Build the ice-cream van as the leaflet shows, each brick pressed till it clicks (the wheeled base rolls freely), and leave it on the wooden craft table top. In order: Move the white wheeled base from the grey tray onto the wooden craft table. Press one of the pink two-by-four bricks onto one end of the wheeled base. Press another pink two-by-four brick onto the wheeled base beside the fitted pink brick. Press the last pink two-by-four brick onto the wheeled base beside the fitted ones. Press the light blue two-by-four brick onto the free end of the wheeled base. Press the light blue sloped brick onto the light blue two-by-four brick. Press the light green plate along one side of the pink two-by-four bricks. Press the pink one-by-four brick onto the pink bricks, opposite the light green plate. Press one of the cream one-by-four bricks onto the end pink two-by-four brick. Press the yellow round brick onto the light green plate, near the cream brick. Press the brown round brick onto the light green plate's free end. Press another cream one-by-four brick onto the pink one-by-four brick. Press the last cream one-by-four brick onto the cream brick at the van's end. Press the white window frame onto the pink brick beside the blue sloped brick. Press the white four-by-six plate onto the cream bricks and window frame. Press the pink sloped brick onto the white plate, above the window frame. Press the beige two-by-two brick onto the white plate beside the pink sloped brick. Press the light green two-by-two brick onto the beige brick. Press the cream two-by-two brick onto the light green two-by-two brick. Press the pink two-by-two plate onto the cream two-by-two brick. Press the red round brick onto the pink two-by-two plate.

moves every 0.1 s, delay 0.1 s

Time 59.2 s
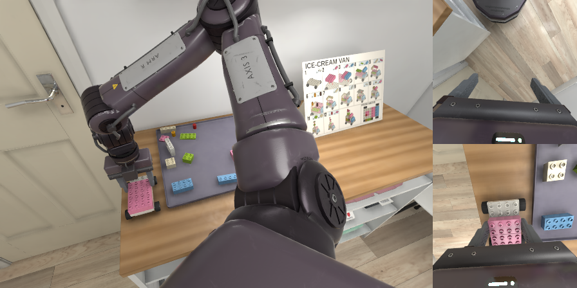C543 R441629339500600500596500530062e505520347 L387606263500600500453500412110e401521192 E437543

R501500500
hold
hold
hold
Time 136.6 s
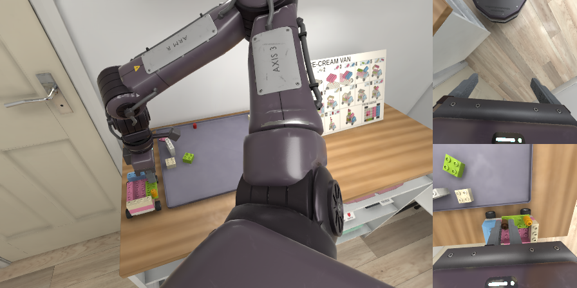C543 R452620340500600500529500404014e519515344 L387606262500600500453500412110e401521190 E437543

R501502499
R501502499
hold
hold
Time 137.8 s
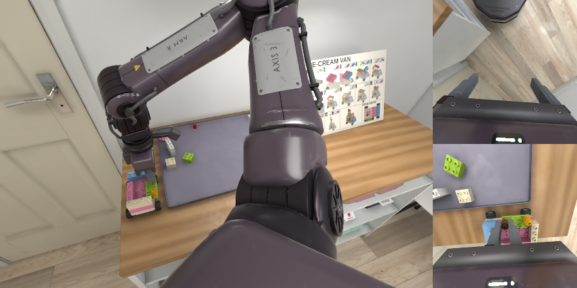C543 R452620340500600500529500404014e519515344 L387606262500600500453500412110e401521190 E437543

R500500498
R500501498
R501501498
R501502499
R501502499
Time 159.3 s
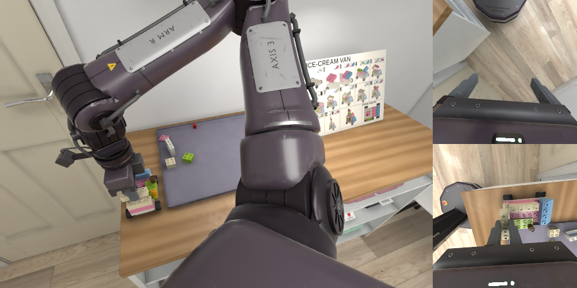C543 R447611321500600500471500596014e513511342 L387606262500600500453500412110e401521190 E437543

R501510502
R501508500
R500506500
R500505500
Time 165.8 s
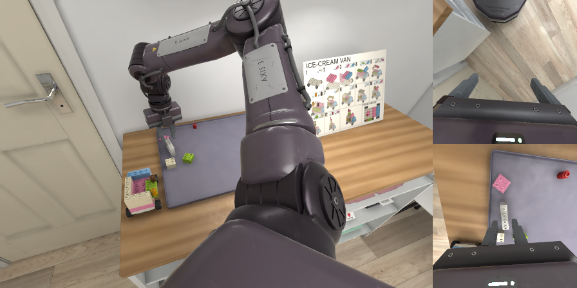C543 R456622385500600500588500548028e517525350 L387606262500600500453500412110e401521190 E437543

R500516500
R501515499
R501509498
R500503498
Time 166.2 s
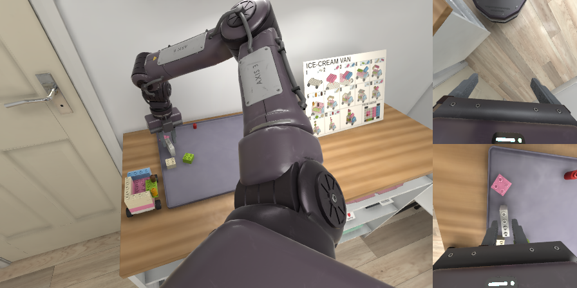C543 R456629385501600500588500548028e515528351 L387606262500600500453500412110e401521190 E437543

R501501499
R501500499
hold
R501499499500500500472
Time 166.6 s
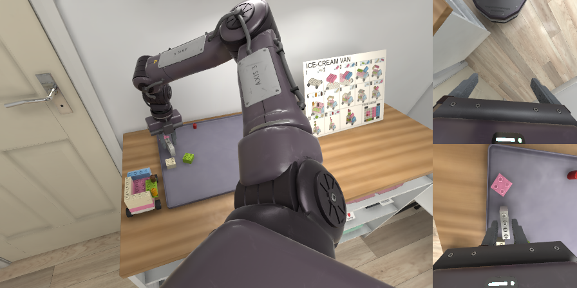C543 R455630386500600500588500548028e515528351 L387606262500600500453500412110e401521190 E437543

hold
hold
hold
hold
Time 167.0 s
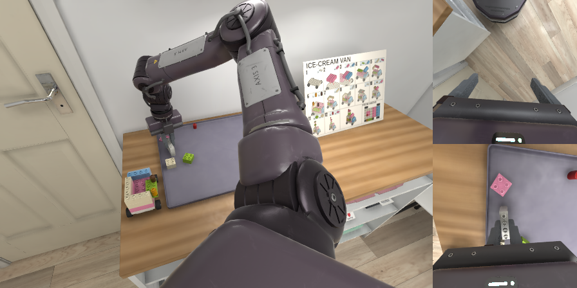C543 R456630386500600500588500548015e515528351 L387606262500600500453500412110e401521190 E437543

hold
R500497498
R500490498500496500500
R500482497500492500500
R500477493500488500500
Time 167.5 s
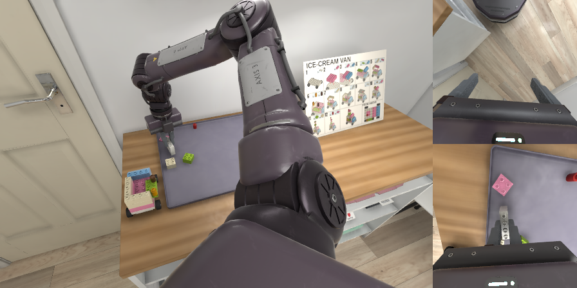C543 R455628385500600500586500551014e515527350 L387606262500600500453500412110e401521190 E437543

R499476490500484500500
R497476488500483500500
R496478485500483500500e500491495
R496481482500483500500
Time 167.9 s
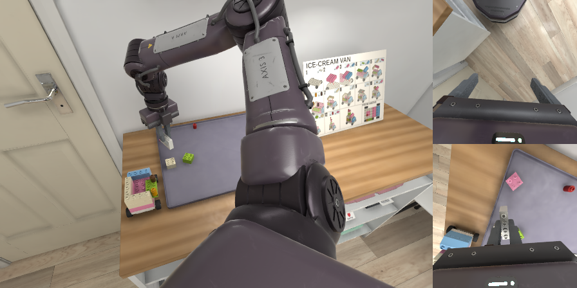C543 R454617381500600500571500570014e517521348 L387606262500600500453500412110e401521190 E437543

R495483480500483500500
R494484479500482500500
R494485477500483500500
R494487477500483500500
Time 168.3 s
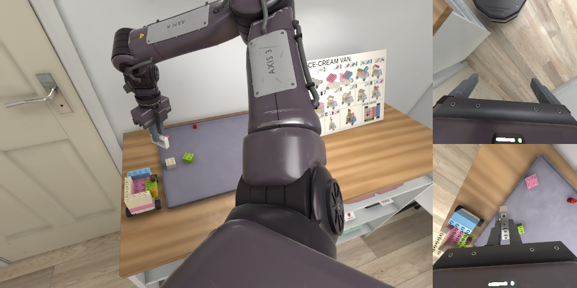C543 R451610373500600500549500587014e518517345 L387606262500600500453500412110e401521190 E437543

R493489476500483500500
R493491476500483500500
R494492475500483500500
R494493475499483500500
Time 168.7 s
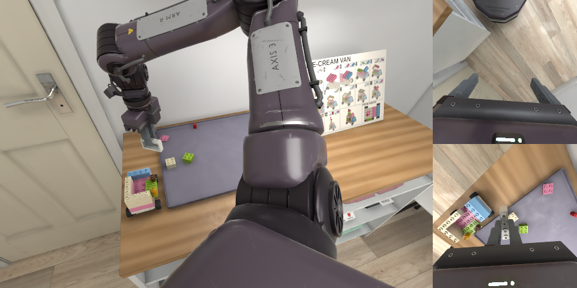C543 R448606363500600500525500597014e518512343 L387606262500600500453500412110e401521190 E437543

R493493475499483500500
R492495474500483500500
R493497474500483500500e492500499
R493498474500483500500e493505503
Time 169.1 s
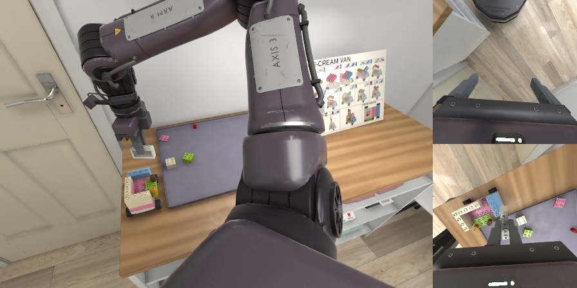C543 R445604352500600500498500600014e516509340 L387606262500600500453500412110e401521190 E437543

R494501476500483500500e491503501
R494504480500486500500e490500499
R496506484499489500500e491503502
R498504490e494504503
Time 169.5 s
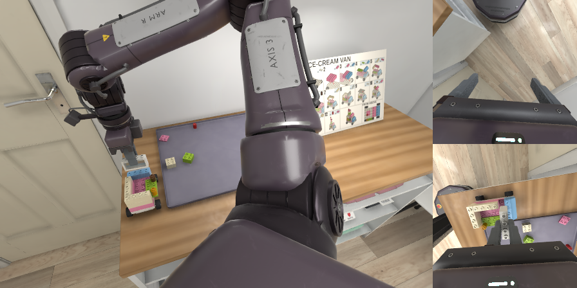C543 R442605343501600500475500597014e514510340 L387606262500600500453500412110e401521190 E437543

R500501496500498501500e496503501
hold
hold
R501499499
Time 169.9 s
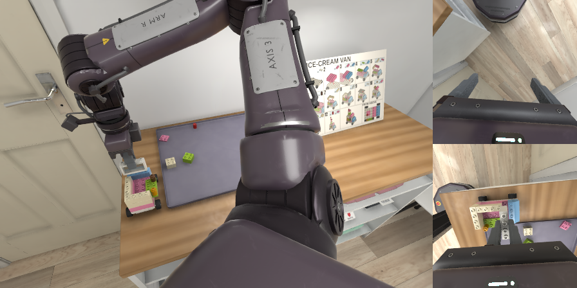C543 R441606341500600500471500596014e513511341 L387606262500600500453500412110e401521190 E437543

hold
R501501500500503502500
R502505502498506507500
R503508502497506509500
R503510501
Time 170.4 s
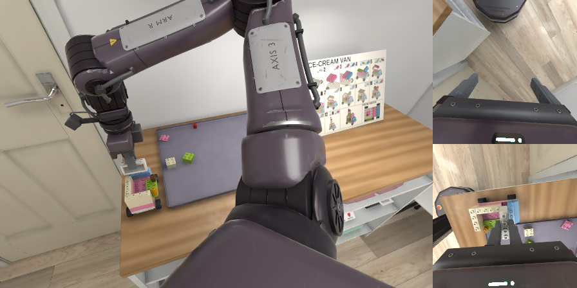C543 R441607342495600499475500597014e517513343 L387606262500600500453500412110e402521191 E437543

R501510499
R500509498
R499506498
R501504499
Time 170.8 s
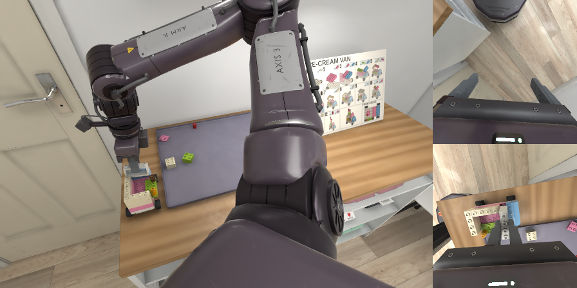C543 R442612342491600497478501598014e520517345 L387606262500600500453500412110e401521190 E437543

R502502499500499500500
R501502499500497500500
R500502499501496500500
R500501499501496500500
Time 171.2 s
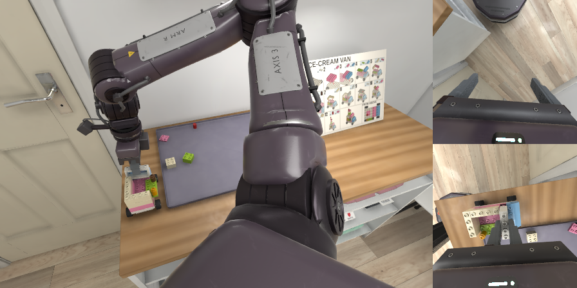C543 R442613342491600497476501597014e519517346 L387606262500600500453500412110e401521190 E437543

R500502498501497498500
R500503498501498495500
R499503498502499494500
R499502499502500495500
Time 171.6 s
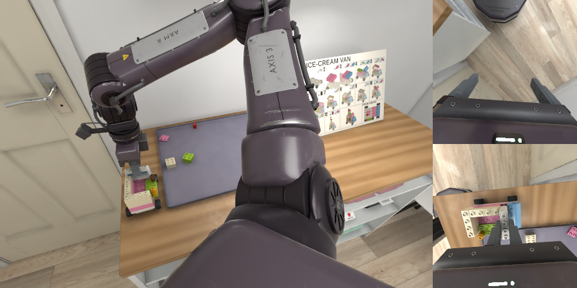C543 R441615342495600498471500596014e515516345 L387606262500600500453500412110e401521190 E437543

R500501499501500497500
R500500499501500499500
hold
hold
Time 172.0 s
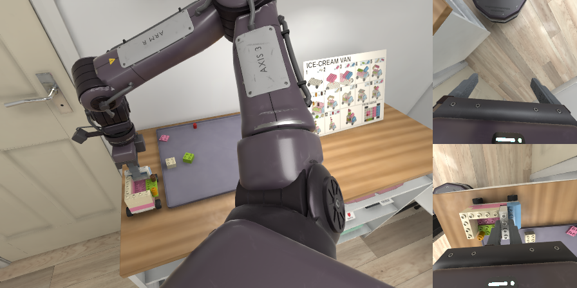C543 R441616342500600500471500596014e510514343 L387606262500600500453500412110e402521190 E437543

hold
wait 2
R501499500
hold
hold
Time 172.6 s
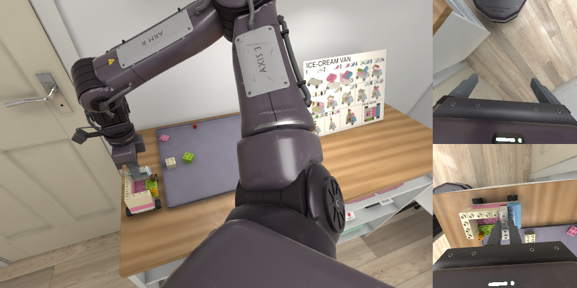C543 R441616342500600500471500596014e510514343 L387606262500600500453500412110e401521190 E437543

hold
hold
R500500498
R500501498
R500502498
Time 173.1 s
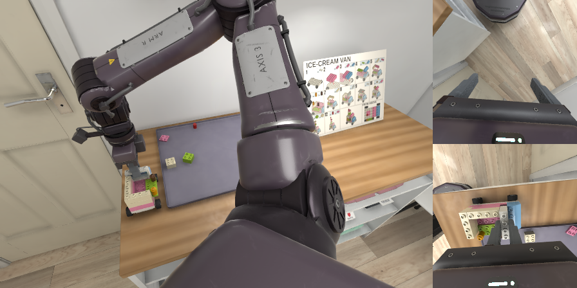C543 R441616342500600500471500596014e510514343 L387606262500600500453500412110e401521190 E437543

R500502499
R500502499
R501502499
R501504498
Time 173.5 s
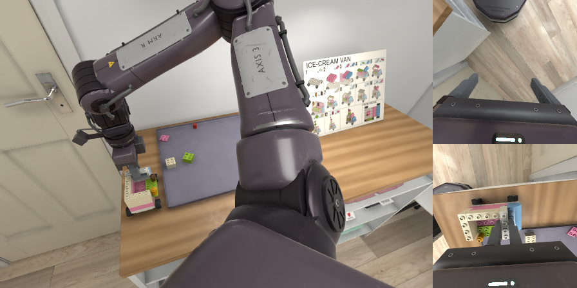C543 R441617342500600500471500596014e509515343 L387606262500600500453500412110e401521190 E437543

R501507498
R502508498
R502508499
R502509499
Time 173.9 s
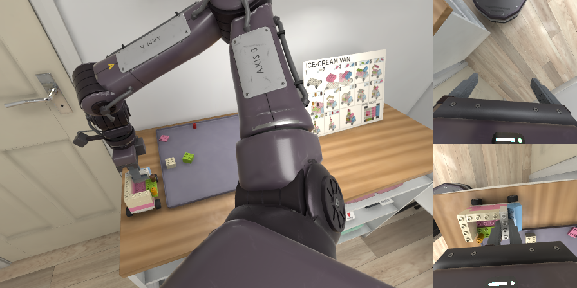C543 R441618342500600500471499596014e509515344 L387606262500600500453500412110e401521191 E437543

R502508499
R501505499
R501502500
R501501500
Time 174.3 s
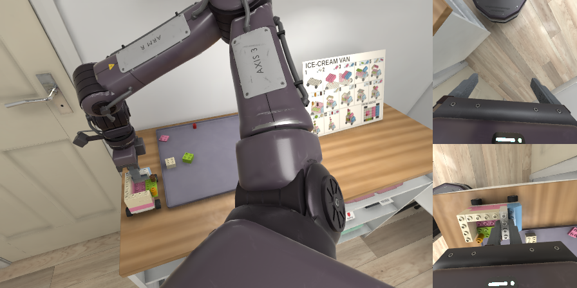C543 R440618342500600500471499596014e509515344 L387606262500600500453500412110e401521191 E437543

hold
hold
hold
hold
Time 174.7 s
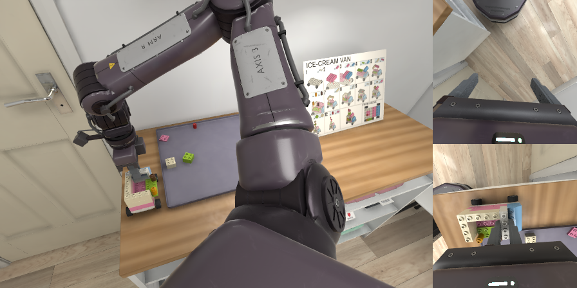C543 R441618342500600500471500596014e509515344 L387606262500600500453500412110e401521190 E437543

hold
R501501498500500499510
hold
hold
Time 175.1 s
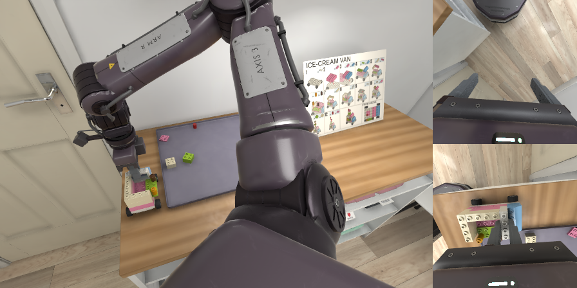C543 R441618342500600500471500596014e509515343 L387606262500600500453500412110e401521190 E437543

hold
R501498499
R502490500
R506482501500500500540
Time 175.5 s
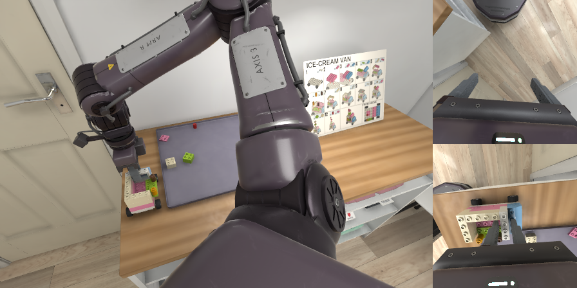C543 R441618342501600500471500596024e509514343 L387606262500600500453500412110e402521190 E437543

R520480507500499501540e523499503
R534483514500499500537e537504506
R543488518500499500500
R547492519500498500500
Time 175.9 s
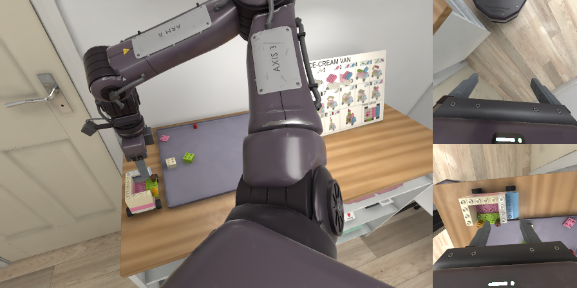C543 R449611346500600500470500596067e520515344 L387606262500600500453500412110e402521190 E437543

R548495520e541503495
R547497520500498499500e536493487
R547498519501498499500e535495485
R548500519501498499500e532492482
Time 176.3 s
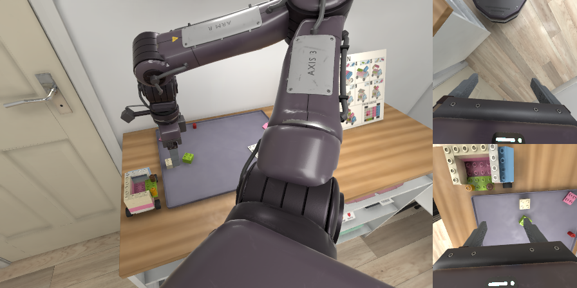C543 R469609354499600499468500595076e540517342 L387606262500600500453500412110e401521190 E437543

R549501520e528489479
R549501520500499499500e525491479
R548502519500498499500e522494481
R548503519e520498484
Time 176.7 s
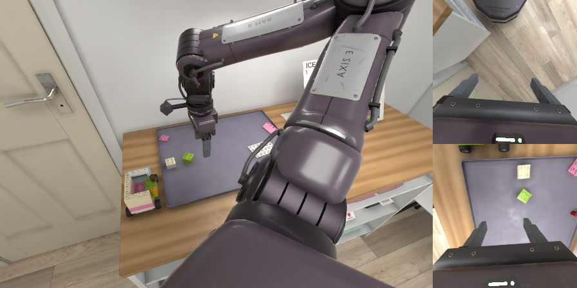C543 R490609363500600500465500594076e554514333 L387606262500600500453500412110e401521190 E437543

R548505519501498500500
R547506520
R547507519500499499500
R546508519500498499500
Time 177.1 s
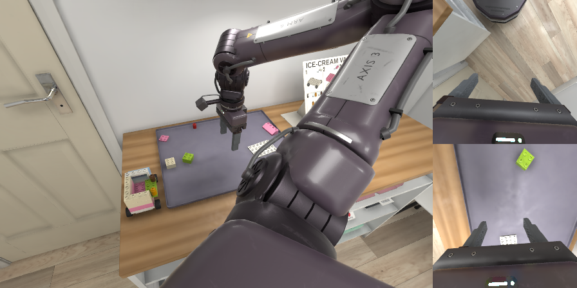C543 R512612372499600500462500593076e562512324 L387606262500600500453500412110e401521190 E437543

R546511519
R545513518501498500500
R542516516
R536519514500499500500
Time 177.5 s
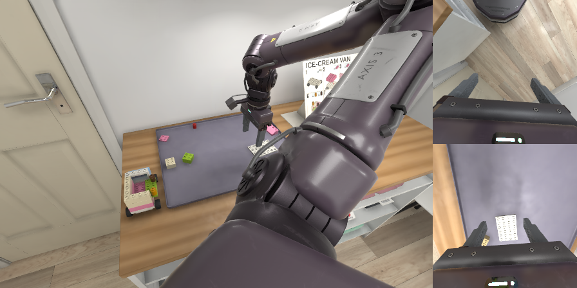C543 R532617381500600500460500592076e564511322 L387606262500600500453500412110e401521190 E437543

R524519509500499500500
R512516504501499499500
R505509501501499499500
hold
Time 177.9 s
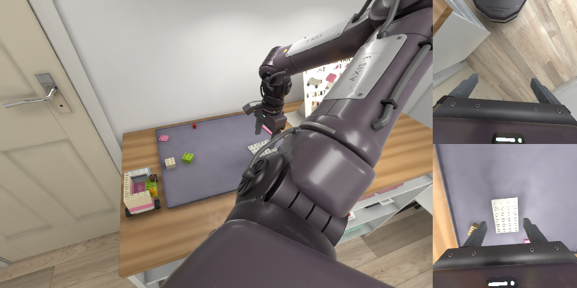C543 R543626386500600500458500591076e564514325 L387606262500600500453500412110e401521190 E437543

hold
hold
R500510500
R499520500
